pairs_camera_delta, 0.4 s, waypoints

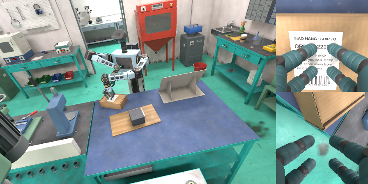R -317 -63 1546, -44 89 14, -51 -12 -85, 18, tips 19 -17 131, 19 17 131, -19 17 130, -19 -17 131. L -273 54 1429, 12 81 57, -94 -10 34, 13, tips 19 15 132, 19 -14 131, -19 -14 131, -19 15 131. Base. Camera 936, -13 -80 -58

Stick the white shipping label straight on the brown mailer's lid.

R: position x=+1 y=+0 z=+0 grip=+1 index index_x=+0 index_y=+0 index_z=+0 middle middle_x=+0 middle_y=+0 middle_z=+0 ring ring_x=+0 ring_y=+0 ring_z=+0 | L: position x=+1 y=+12 z=+7 rotation rx=-0.4 ry=-0.1 rz=+0.3 grip=+1 thumb thumb_x=+0 thumb_y=-1 thumb_z=-1 index index_x=+0 index_y=+0 index_z=+0 middle middle_x=+0 middle_y=+0 middle_z=+0 ring ring_x=+0 ring_y=+0 ring_z=+0 | base forward=+0 left=+0 turn_left=+0.0
